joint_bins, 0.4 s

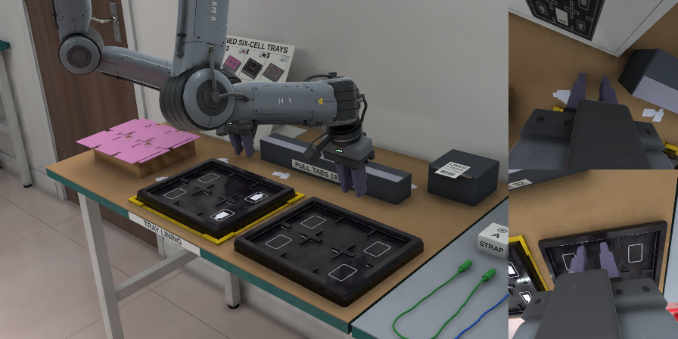R joints -32 11 16 111 -43 -62 35, 265 -340 100, 21 0 -98, 0 -100 0, 24. L joints -3 9 -38 81 15 -62 38, 382 115 24, 26 6 -96, 23 -97 0, 26. Torso joints 653. Base. Camera -727 -1087 732, 62 66 -42, 70 -71 -7

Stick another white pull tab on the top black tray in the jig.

128 128 128 128 128 128 128 66 129 113 136 124 152 109 148 117 128 128 128 128
